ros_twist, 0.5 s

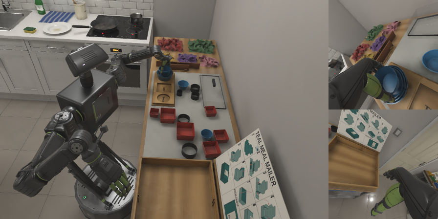R 433 -372 309, 0 0 -100, 100 0 0, 96, tips 15 -12 123, 21 106 124, 4 106 125, -13 107 122, -28 104 102. L 156 679 112, 2 1 -100, -10 -99 -1, 90, tips 15 5 125, 21 -100 126, 4 -98 126, -12 -95 122, -28 -95 107. Base. Camera 770 -729 1140, -28 67 -69, 90 43 5

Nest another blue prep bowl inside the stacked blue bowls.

right_twist: {linear: {x: 0.000, y: 0.000, z: 0.000}, angular: {x: 0.00, y: 0.00, z: 0.00}}
right_gripper: {position: 0.096}
right_thumb: {thumb_x: 0.000, thumb_y: 0.000, thumb_z: 0.000}
right_index: {index_x: 0.000, index_y: 0.000, index_z: 0.000}
right_middle: {middle_x: 0.000, middle_y: 0.000, middle_z: 0.000}
right_ring: {ring_x: 0.000, ring_y: 0.000, ring_z: 0.000}
right_little: {little_x: 0.000, little_y: 0.000, little_z: 0.000}
left_twist: {linear: {x: 0.001, y: 0.001, z: -0.039}, angular: {x: 0.00, y: 0.00, z: 0.00}}
left_gripper: {position: 0.075}
left_thumb: {thumb_x: 0.000, thumb_y: 0.000, thumb_z: 0.000}
left_index: {index_x: 0.000, index_y: 0.000, index_z: 0.000}
left_middle: {middle_x: 0.000, middle_y: 0.000, middle_z: 0.000}
left_ring: {ring_x: 0.000, ring_y: 0.000, ring_z: 0.000}
left_little: {little_x: 0.000, little_y: 0.000, little_z: 0.000}
cmd_vel: {linear: {x: 0.000, y: 0.000}, angular: {z: 0.000}}
